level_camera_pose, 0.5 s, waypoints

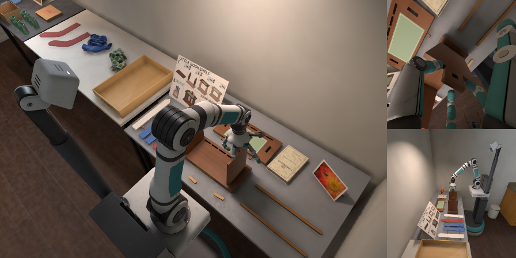R 110 1073 683, 0 100 0, -87 0 -49, 65, tips 0 -41 147, 110 -36 131, 24 33 147, -24 32 146, -110 -36 132. Base. Camera 1365, -7 79 60, 100 9 0
R527768421500600500413500451065t500500500i500500500m500500500r500500500l500500500 B500500500

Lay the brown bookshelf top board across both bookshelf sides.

R527759421503600503413504451065i502500499r500501500l497499497
